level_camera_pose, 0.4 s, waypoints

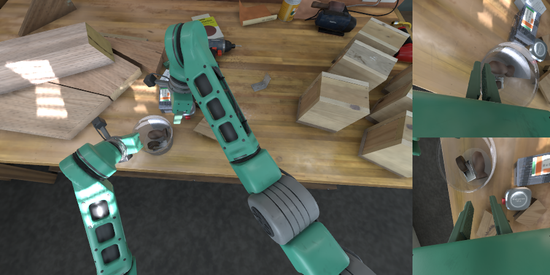R -100 470 263, -26 95 -15, -18 10 98, 34. L -251 528 221, -3 78 62, 97 -12 20, 6. Base. Head -12 68. Camera 597, 0 93 37, 100 0 0
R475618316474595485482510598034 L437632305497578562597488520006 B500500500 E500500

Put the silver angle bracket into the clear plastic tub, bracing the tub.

R504616332465594502527508596034 L437632305497578562597488520004 E501500
